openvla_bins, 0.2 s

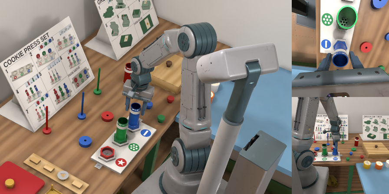R -41 49 1872, -13 75 65, -95 -28 12, 53. Base. Camera 1367, 13 -75 -65

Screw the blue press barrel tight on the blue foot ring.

128 128 128 128 127 127 74 128 128 128
